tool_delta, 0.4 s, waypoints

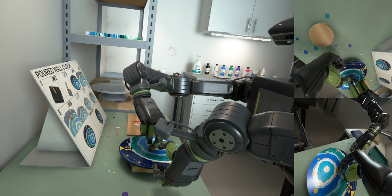R 41 275 560, 0 100 0, 54 0 -84, 8, tips 15 35 124, 23 59 125, 6 58 125, -10 40 66, -21 39 59. L 55 255 441, -33 25 91, 7 -95 29, 35, tips 15 -23 124, 21 -72 125, 4 -74 126, -12 -76 122, -27 -80 110. Base. Camera 1181, 2 24 97, 100 -9 0

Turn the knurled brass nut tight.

R500500508501500533500t500500500i500500500m501500500r500500500l500500500 L499500500500500500499t500500500i500500500m500500500r500500500l500500500
